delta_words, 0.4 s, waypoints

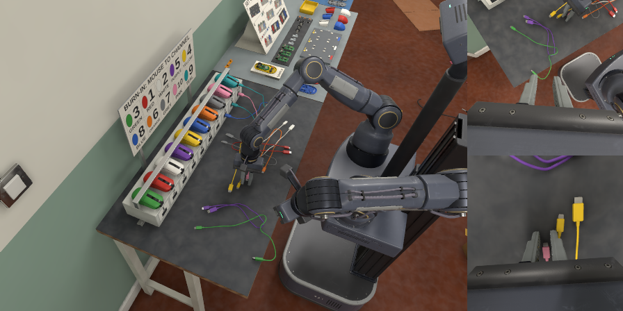R 75 1172 778, -5 98 -21, -98 0 22, 17. L 155 842 467, -21 91 35, 85 0 52, 26. Base. Camera 1187, 2 79 61, 100 -2 0

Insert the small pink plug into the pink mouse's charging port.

R right 9 away 34 B500500500
